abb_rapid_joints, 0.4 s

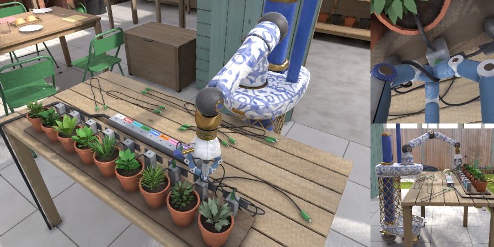R joints -35 57 -41 71 40 59 133, 648 141 115, 11 3 -99, -78 -61 -10, 0, tips 0 -2 132, 10 4 131, -10 6 132. Torso joints 560. Base. Camera 1145 457 736, -64 -49 -58, -60 80 -1
MoveAbsJ [-35.4,57.4,-40.7,71.3,40.2,58.6,133.0], vmax, fine, tool0;
g_MoveTo 0.4;
Set_thumb [0.0,-1.8,132.5];
Set_index [10.5,3.8,131.3];
Set_middle [-10.0,5.7,131.7];
Set_torso [560.2];
Set_base [0.0,0.0,0.0];

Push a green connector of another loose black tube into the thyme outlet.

MoveAbsJ [-32.8,61.0,-40.4,63.6,38.8,66.6,135.7], vmax, fine, tool0;
g_MoveTo 0.1;
Set_thumb [0.0,0.1,130.6];
Set_index [8.0,5.2,130.4];
Set_middle [-8.2,5.0,130.7];
